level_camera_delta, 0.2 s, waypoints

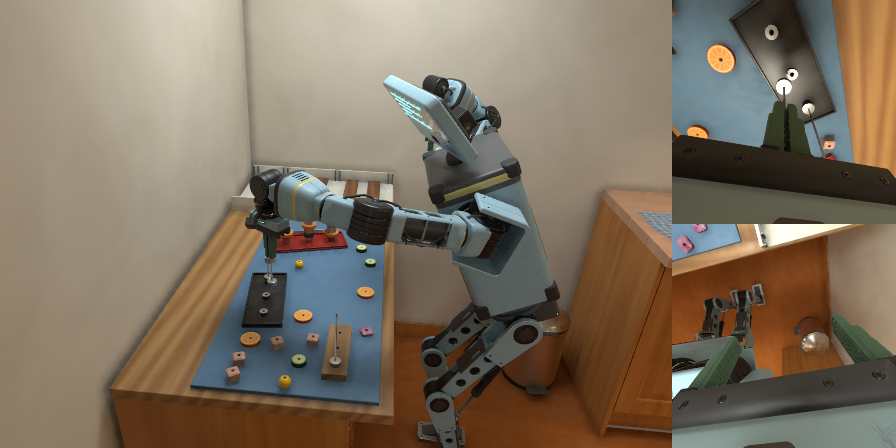R 361 566 1831, 0 100 0, 9 0 100, 110. L -166 711 1235, 1 100 1, -78 0 63, 3. Base. Camera 1761, 1 45 89, 100 -2 0

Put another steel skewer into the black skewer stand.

R500500500500501500500 L491507501500500500497 B500500500
